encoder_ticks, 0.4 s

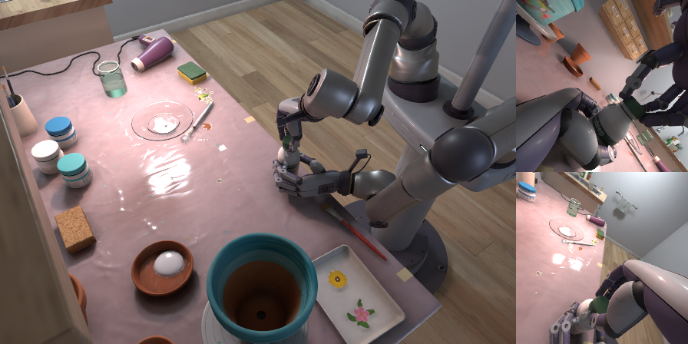R joints -39 67 56 -40 99 143, 553 4 145, 1 0 -100, -6 -100 0, 30, tips 17 27 137, 24 72 138, 6 75 138, -13 67 134. L joints 10 67 114 139 77 -108, 553 -5 62, 32 -95 -5, -95 -32 1, 42, tips 17 -20 137, 25 -78 138, 5 -79 137, -14 -81 134. Camera 887 596 779, -26 -62 -74, -92 39 0
1601,2815,2687,1594,3177,3670,30,17,27,137,24,72,138,6,75,138,-13,67,134,2157,2810,3341,3625,2921,814,42,17,-20,137,25,-78,138,5,-79,137,-14,-81,134

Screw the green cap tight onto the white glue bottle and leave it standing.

1595,2780,2773,1572,3116,3645,37,17,21,137,25,79,138,5,81,138,-14,76,134,2156,2810,3342,3627,2920,815,28,20,-55,126,23,-56,132,5,-67,134,-15,-76,133
